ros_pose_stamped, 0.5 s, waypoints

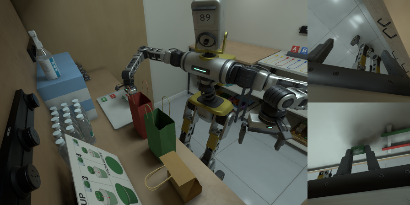R 351 -389 935, 0 0 -100, -16 -99 0, 29. L 291 395 1072, 0 0 -100, 50 -87 0, 110. Base. Camera 818 458 1574, -50 -65 -57, -74 66 -9
right_pose: {position: {x: 0.3509, y: -0.3894, z: 0.9347}, orientation: {x: -0.997, y: 0.082, z: -0.001, w: 0.002}}
right_gripper: {position: 0.0291}
left_pose: {position: {x: 0.2914, y: 0.3953, z: 1.0721}, orientation: {x: 0.966, y: 0.259, z: 0.001, w: 0.001}}
left_gripper: {position: 0.1100}
base: {forward: 0.0000, left: 0.0000, turn_left: 0.000}

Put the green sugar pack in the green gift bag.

right_pose: {position: {x: 0.4027, y: -0.2919, z: 1.1068}, orientation: {x: -0.997, y: 0.072, z: -0.002, w: 0.002}}
right_gripper: {position: 0.0242}
left_pose: {position: {x: 0.2912, y: 0.3955, z: 1.0720}, orientation: {x: 0.966, y: 0.259, z: 0.001, w: 0.001}}
